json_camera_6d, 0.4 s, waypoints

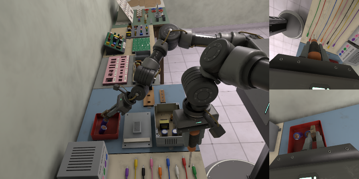R -125 118 1031, -72 53 44, 2 -62 79, 14. L 173 155 609, 10 79 61, -99 16 -5, 29. Camera 782, -10 -79 -61
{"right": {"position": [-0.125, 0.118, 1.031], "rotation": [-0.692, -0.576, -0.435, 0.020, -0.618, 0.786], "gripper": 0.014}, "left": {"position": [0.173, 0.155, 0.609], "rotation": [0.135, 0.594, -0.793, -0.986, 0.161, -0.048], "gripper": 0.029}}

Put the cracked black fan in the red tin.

{"right": {"position": [-0.131, 0.136, 1.045], "rotation": [-0.689, -0.579, -0.436, 0.019, -0.616, 0.787], "gripper": 0.000}, "left": {"position": [0.173, 0.155, 0.609], "rotation": [0.137, 0.593, -0.793, -0.986, 0.162, -0.049], "gripper": 0.000}}
